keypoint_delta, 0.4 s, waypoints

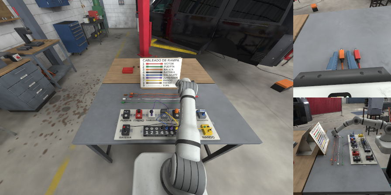R 506 704 747, 84 54 0, 0 0 -100, 24. Base. Head 0 46. Camera 1561, 0 72 70, 100 0 0

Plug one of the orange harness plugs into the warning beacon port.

R500500500500500477500500524 B500500500
